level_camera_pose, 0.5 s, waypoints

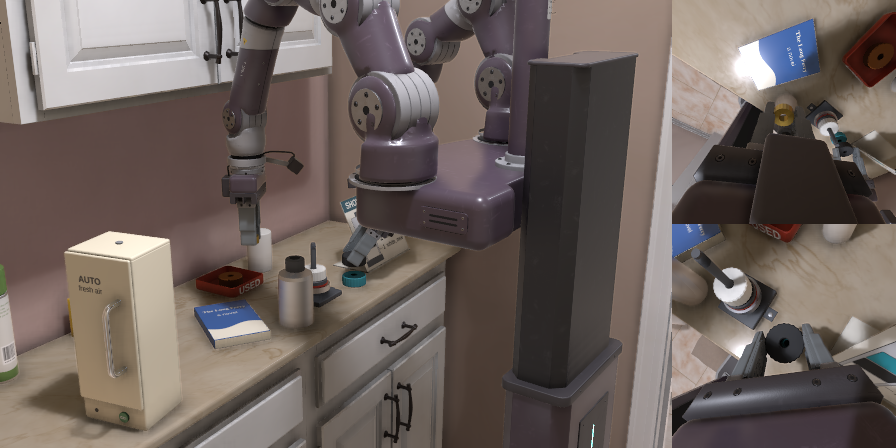R 31 546 1593, -57 82 -8, -14 0 99, 50. L -164 435 1382, 1 100 -1, 10 1 100, 27. Base. Camera 614, 0 29 96, 100 1 0
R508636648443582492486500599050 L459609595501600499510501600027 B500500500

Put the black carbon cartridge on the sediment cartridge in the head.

R501614643444582488480500598047 L459609595501600499510501600022
